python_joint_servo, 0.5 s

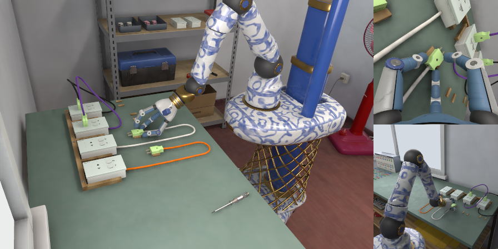R joints -13 33 -12 134 0 -41 68, 588 7 23, 82 -2 -58, 27 -87 41, 35, tips 0 -25 146, 22 13 147, -22 13 147. Torso joints 429. Base. Camera 862 966 686, -36 -76 -54, -92 40 5
arm.servo_j([-0.231, 0.575, -0.213, 2.337, -0.008, -0.710, 1.193])
arm.gripper.move(0.035)
arm.move_thumb(0.000, -0.025, 0.146)
arm.move_index(0.022, 0.013, 0.147)
arm.move_middle(-0.022, 0.013, 0.147)
torso.move(0.429)
base.move(0.000, 0.000, 0.000)

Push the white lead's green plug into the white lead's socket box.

arm.servo_j([-0.232, 0.596, -0.213, 2.330, -0.002, -0.727, 1.188])
arm.gripper.move(0.036)
arm.move_thumb(0.000, -0.027, 0.147)
arm.move_middle(-0.023, 0.012, 0.147)
